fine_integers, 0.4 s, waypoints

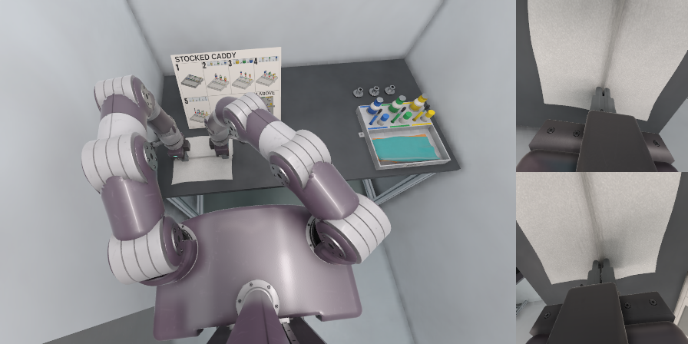R 466 89 13, 0 0 -100, 100 0 0, 6. L 469 260 13, 0 0 -100, -100 1 0, 2. Base. Head -6 66. Camera 1 -5 854, 40 -4 -91, -10 -100 0
46647,8905,1326,-22234,-22162,28,642,46854,25981,1309,22120,-22296,27,190,0,0,0,-990,11510

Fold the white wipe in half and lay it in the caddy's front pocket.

46613,8801,1029,-22233,-22133,61,1842,46831,25969,1003,22111,-22269,23,56,2,3,0,-986,11505
